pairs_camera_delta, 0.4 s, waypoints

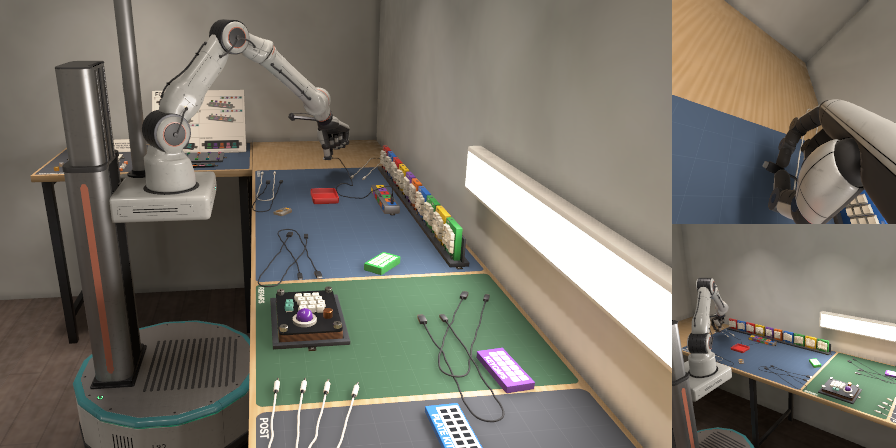R -17 -257 2374, 12 92 38, 30 -40 87, 0, tips 24 51 156, 31 75 156, 9 64 89, -14 61 80, -31 60 72. Base. Camera 659, 1 -94 -35

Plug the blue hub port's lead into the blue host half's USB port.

position x=+48 y=-27 z=-13 rotation rx=-4.0 ry=+6.4 rz=-14.9 grip=+1 thumb thumb_x=+5 thumb_y=+25 thumb_z=-16 index index_x=-1 index_y=-17 index_z=-10 middle middle_x=+0 middle_y=-1 middle_z=+1 ring ring_x=+0 ring_y=+0 ring_z=+0 little little_x=+0 little_y=+0 little_z=+1 | base forward=+0 left=+0 turn_left=+0.0
